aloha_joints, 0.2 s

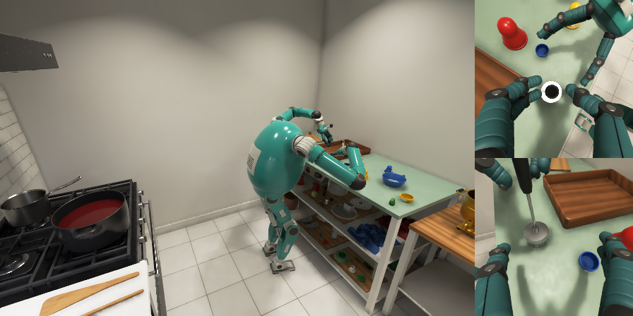R joints 54 52 -32 123 79 -57 71, 443 -15 110, 20 80 -57, 98 -18 9, 126, tips 0 -75 146, 12 74 147, -12 74 147. L joints 94 71 -57 133 -95 68 -57, 417 67 177, 30 -43 -85, -81 -58 1, 34, tips 0 26 146, 12 -25 147, -12 -25 146. Torso joints 443. Base. Camera -602 -1354 795, 19 89 -40, 97 -22 -4
[1.640, 1.232, -0.996, 2.325, -1.652, 1.185, -0.988, 0.27, 0.000, 0.026, 0.146, 0.012, -0.025, 0.147, -0.012, -0.025, 0.146, 0.940, 0.904, -0.554, 2.138, 1.387, -0.996, 1.243, 1.00, 0.000, -0.075, 0.146, 0.012, 0.074, 0.147, -0.012, 0.074, 0.147, 0.443, 0.000, 0.000, 0.000]

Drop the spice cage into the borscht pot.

[1.501, 1.341, -0.947, 2.399, -1.734, 0.963, -1.079, 0.27, 0.000, 0.026, 0.145, 0.012, -0.025, 0.147, -0.012, -0.026, 0.147, 0.944, 0.982, -0.499, 2.121, 1.345, -1.036, 1.408, 1.00, 0.000, -0.075, 0.146, 0.012, 0.074, 0.147, -0.012, 0.073, 0.146, 0.443, 0.000, 0.000, 0.000]
